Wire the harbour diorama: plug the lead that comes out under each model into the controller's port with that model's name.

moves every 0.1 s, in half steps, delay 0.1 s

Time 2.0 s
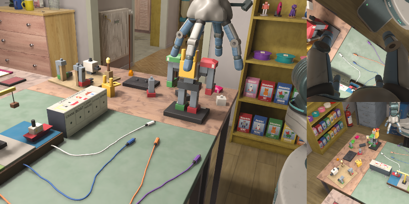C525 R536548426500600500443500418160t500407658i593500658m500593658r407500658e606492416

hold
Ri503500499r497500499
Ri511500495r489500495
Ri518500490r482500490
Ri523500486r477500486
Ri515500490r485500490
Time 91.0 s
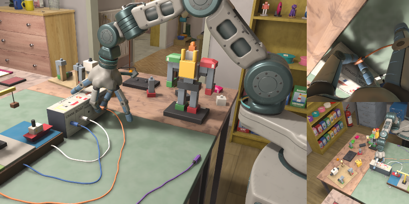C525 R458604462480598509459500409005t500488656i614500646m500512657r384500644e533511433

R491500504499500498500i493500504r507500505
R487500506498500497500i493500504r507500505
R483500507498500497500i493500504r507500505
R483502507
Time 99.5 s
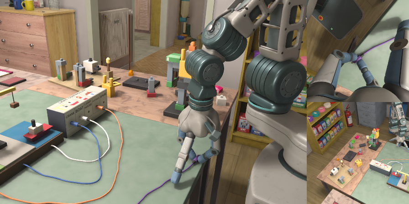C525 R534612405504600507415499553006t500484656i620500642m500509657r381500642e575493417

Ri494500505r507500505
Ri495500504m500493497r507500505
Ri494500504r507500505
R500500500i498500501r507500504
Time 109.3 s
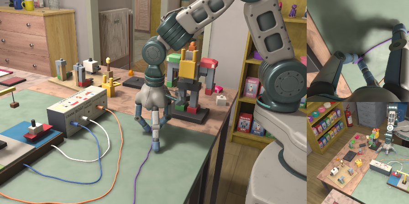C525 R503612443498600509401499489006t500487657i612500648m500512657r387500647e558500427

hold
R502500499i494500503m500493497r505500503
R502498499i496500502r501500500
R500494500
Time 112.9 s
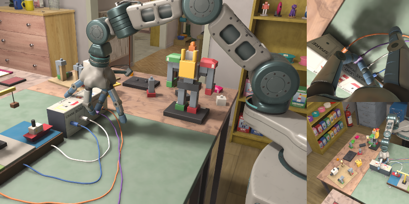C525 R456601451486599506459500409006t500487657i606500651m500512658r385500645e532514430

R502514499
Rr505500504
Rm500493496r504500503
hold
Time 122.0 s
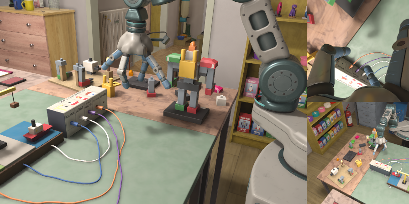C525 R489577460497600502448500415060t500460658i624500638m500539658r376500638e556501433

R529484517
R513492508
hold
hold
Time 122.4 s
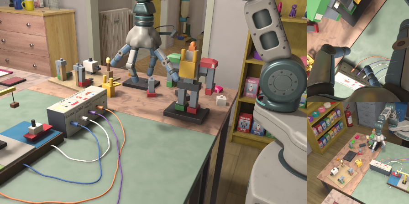C525 R494574463499600500447500415060t500460658i624500638m500539658r376500638e560500435

Rt500495500m500506500
Rt500483500m500518500
Rt500472500m500528500
Rt500476500m500524500
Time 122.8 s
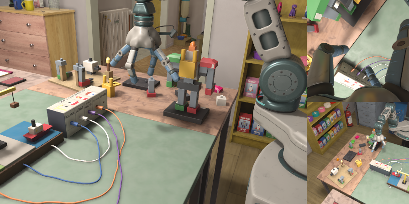C525 R494574463499600500447500415081t500450658i624500638m500549658r376500638e560500435

Rt500486499
hold
hold
hold
R492504496t500512500m500489500
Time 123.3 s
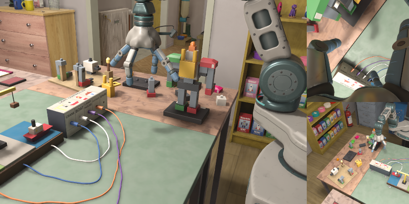C525 R494574463499600500447500415119t500430657i624500638m500569658r376500638e560500435

R482508488501498502500
R462516478503496505500t500512500m500489500
R448520468505494507500t500512500m500489500
R436524462506494508500t500512500m500488500
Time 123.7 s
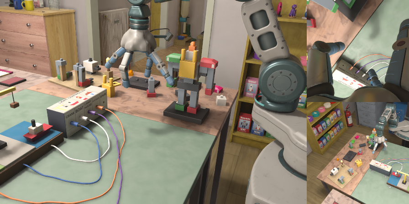C525 R488576460497600502448500414095t500443657i624500638m500558658r376500638e558501434

R434526461505494511500t500512500m500488500
R434526461505494511500t500512500m500488500
R435524460505492511500t500512500m500487500
R432524459505492511500t500512500m500487500
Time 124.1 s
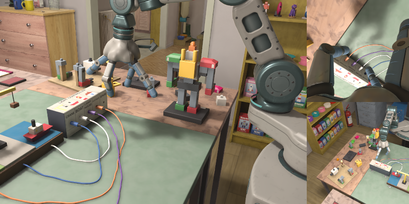C525 R474582451491599505453500412066t500459658i624500638m500544658r376500638e550503430

R432526459505494511500t500512500m500487500
R434526461505494511500t500512500m500487500
R436528464505494511500t500512500m500487500
R445534477504494509500t500503499m500495498r500500501
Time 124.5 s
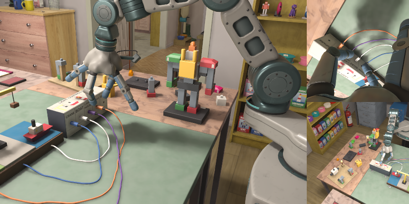C525 R460587443483598508457500410035t500474658i624500638m500528658r376500638e541506426

R454540491t500511495i496500503m500483492r502500502
R465542502t500503499i500500499m500495498r500500501
R474542508501500502500t500511496i497500503m500483493r504500504
R484538509t500515492i496500504m500477487r507500506
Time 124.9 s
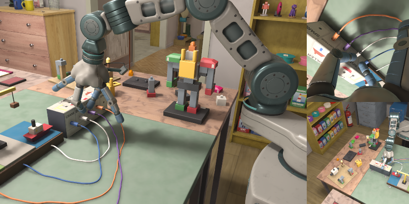C525 R450596441480598509459500409014t500483655i622500639m500516654r377500639e533511424

R492534506t500498503i502500499m500504504r499500499
R494528502t500498502i501500499m500503502r499500499
R497522500t500490505i504500496m500513507r495500496
R498512501t500495502i502500498m500508504
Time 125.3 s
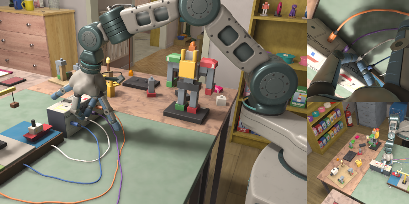C525 R448602442480597509459500409005t500486655i622500640m500510653r378500640e529515425

Rm500510505
R501502502t500501500m500502501
Rt500505498i496500504m500494497r503500502
Rt500502499i500500501m500496498r501500500
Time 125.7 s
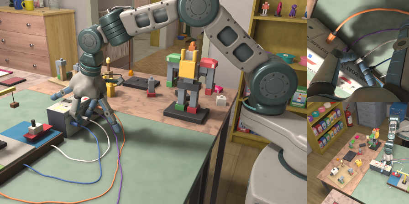C525 R448604442480597509459500409017t500482657i624500638m500518657r376500638e528515425

Rt500503501i501500499m500498501r499500499
Rm500504502
Rt500503501r499500499
Rt500505500
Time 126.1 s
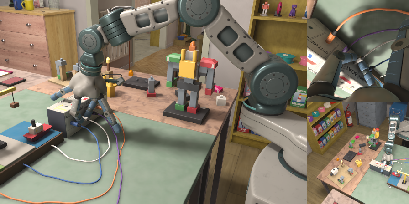C525 R448604442480597509459500409012t500486657i624500638m500517657r376500638e529515425

Rt500504498m500493497r501500501
Rt500513492i497500503m500478488r503500503
Rt500520485i494500506m500467478r505500505
Rt500522485i493500506m500467477r507500506
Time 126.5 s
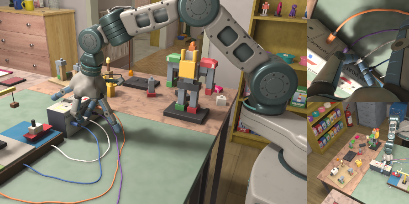C525 R448604442480597509459500409007t500489656i623500639m500514656r377500639e529515425

R497498500i492500506r507500505
R496498501t500521486i493500506r507500505
R494498502499500498500i493500505m500468477r507500505
R492498503i493500505r507500505
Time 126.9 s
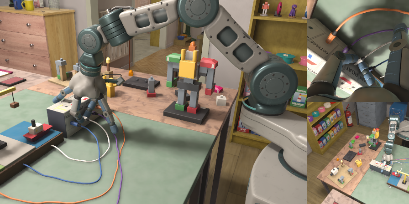C525 R448604442480598509459500409005t500489656i614500647m500514655r386500646e528515425

R491498504498500497500i494500504r507500505
R489500505i494500504r507500505
R486502505500500500500
R486502505502500503500
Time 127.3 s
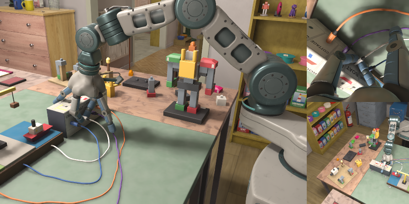C525 R448603443482598508459500409005t500489656i607500652m500514655r388500648e527516425

R485504506503500508500
R486504505504500512500e514500502
R486504505505500514500e514502502
R486504505505500511500
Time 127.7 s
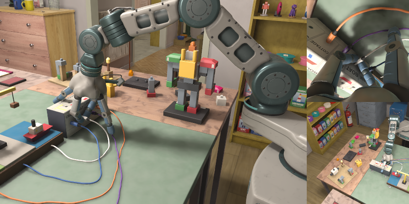C525 R448604443478597510459500409005t500489655i605500653m500513655r388500648e528516425

R490502502503500505500
R496500501500500500500
R499500498499500498500
R503500498499500498500
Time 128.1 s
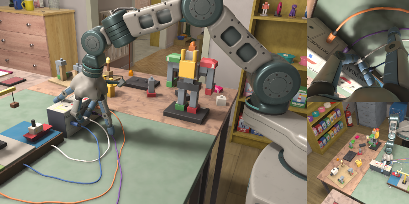C525 R448604443476597511459500409005t500489656i605500653m500513655r388500648e530515425

R503500498499500498500
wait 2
R502500499
R499500498t500521486i501500499r505500503
Rt500514491i505500496m500477485r502500501
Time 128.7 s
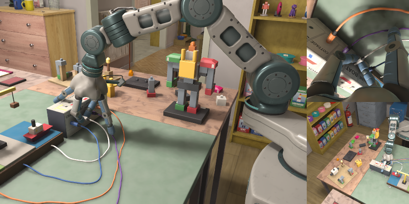C525 R448604443477597510459500409005t500489656i605500653m500513655r388500648e530515425

Rt500501498i510500493m500493496r496500497
Rt500492502i513500490m500506502r495500496
R500500500t500491502i514500489m500508502r495500496
Rt500492502i511500491m500509503r490500492
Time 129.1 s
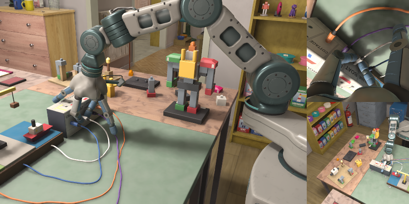C525 R448604442477597510459500409012t500484656i615500645m500515656r384500645e530515425

R501498502t500496501i506500495m500504502
R504490499t500499500m500501500
R509478496t500501500i501500499r498500498
R520462491498504497500
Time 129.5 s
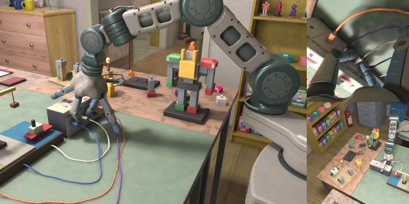C525 R449602442477597510459500409023t500478658i623500639m500521658r376500638e530515425

R535450488495508493500t500495500m500506500
R556444493496510491500t500482499m500518500
R571442504494510487500m500518500
R575450523494508487500t500488500
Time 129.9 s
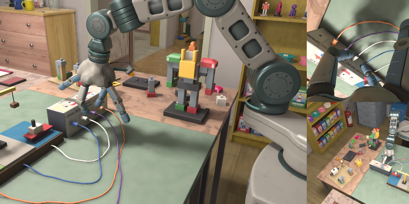C525 R458592440482598509454500411043t500468657i624500638m500530657r376500638e537509424

R576458542494506487500
R576464552494506487500
R578466555494506487500
R575466555495504489500
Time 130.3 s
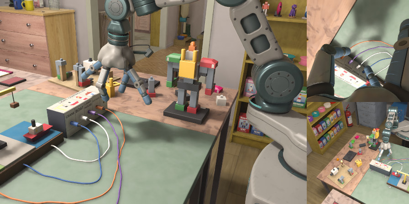C525 R474583449491599505450500413060t500461658i624500638m500539657r376500638e548503428

R574466553493504490500
R568468548493504490500
R557474543496504491500
R540482528498502494500
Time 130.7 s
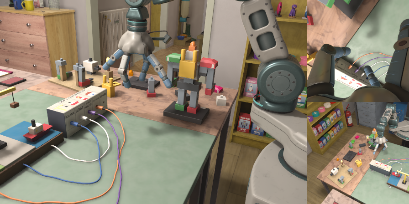C525 R489576459497600501447500415060t500461658i624500638m500540657r376500638e557500433

R524488517498502497500
R510494508
R502498503499500498500
hold
